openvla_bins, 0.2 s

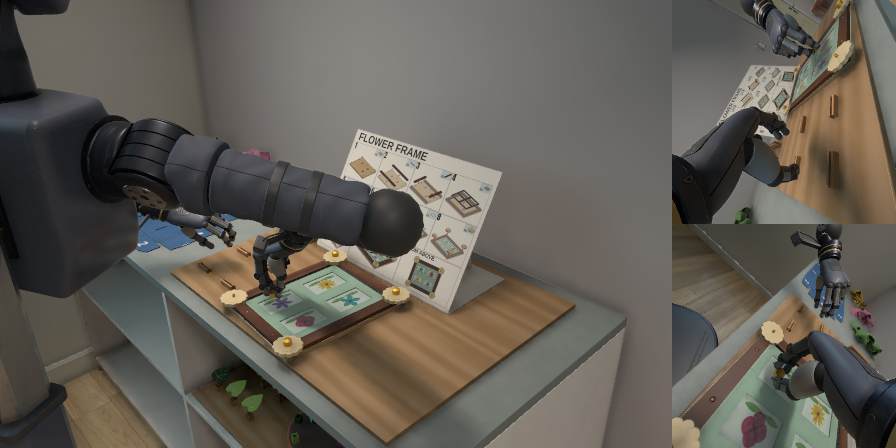R -129 136 1258, 5 90 44, -73 -27 63, 9, tips 15 34 124, 24 58 126, 6 58 125, -10 43 57, -22 42 51. L -278 44 1455, 54 59 61, -82 20 53, 48, tips 15 -15 124, 23 -78 125, 6 -79 125, -10 -40 66, -21 -39 60. Base. Camera 748, -5 -90 -44

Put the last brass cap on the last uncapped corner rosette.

98 123 138 128 123 125 0 128 128 128 128 128 128 128 128 128 128 127 129 129 127 129 128 128 128 128 128 128 130 128 128 128 128 128 128 128 128 128 128 128 128 128 128 128 128 128 128
